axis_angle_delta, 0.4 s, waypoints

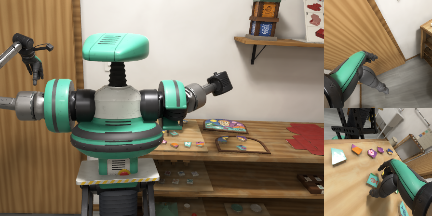R 464 -318 45, -1 2 -100, -40 92 2, 47, tips 15 5 124, 15 89 126, 7 43 74, -10 41 66, -21 39 59. L 447 373 329, 1 0 -100, -100 0 -1, 96, tips 15 12 123, 21 -106 124, 4 -106 125, -13 -107 122, -28 -104 102. Base. Camera -942 15 681, 93 -17 -33, -16 -99 5

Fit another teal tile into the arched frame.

right position: 0.1 0.0 -1.9; rotation: 0.44 -0.68 0.58 0.9; gripper: 2.7; thumb: 0.1 1.5 0.0; index: 0.0 -1.2 0.0; middle: 0.0 0.0 -0.1; ring: 0.0 0.0 0.0; little: 0.1 0.0 -0.1
left position: 0.0 0.0 0.0
base: 0.0 0.0 0.0
